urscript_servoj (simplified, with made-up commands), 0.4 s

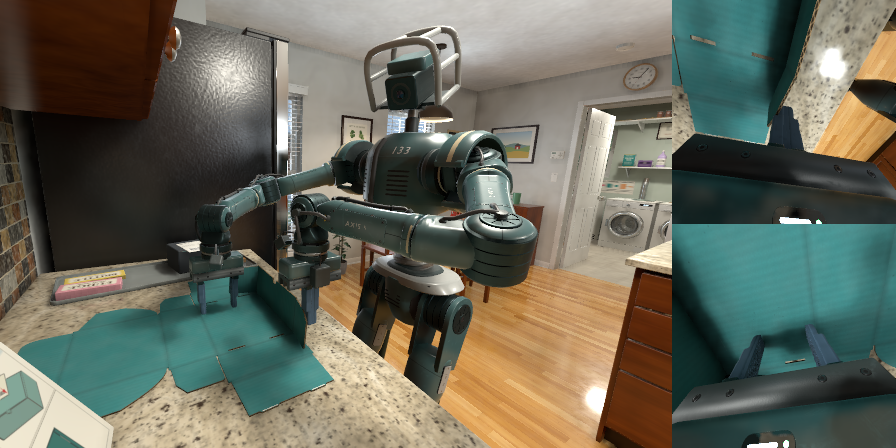R joints 74 19 -86 70 76 -84 -39, 534 -86 929, 0 0 -100, 100 2 0, 59. L joints 67 40 -77 110 73 -95 -21, 412 145 974, 0 1 -100, -100 -3 0, 0. Torso joints 482. Base. Camera 672 625 1266, -54 -82 -19, -84 54 3
right: servoj([1.2846, 0.3234, -1.5023, 1.2282, 1.3258, -1.4590, -0.6812])
right: rq_move(119)
left: servoj([1.1707, 0.6952, -1.3362, 1.9194, 1.2779, -1.6546, -0.3612])
left: rq_move(255)
set_torso([0.482])
set_base([0.000, 0.000, 0.0000])

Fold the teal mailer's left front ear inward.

right: servoj([1.2673, 0.3168, -1.5119, 1.2068, 1.3184, -1.4389, -0.6916])
right: rq_move(117)
left: servoj([1.2472, 0.5379, -1.3441, 1.6911, 1.3035, -1.6656, -0.4276])
left: rq_move(254)
set_torso([0.480])
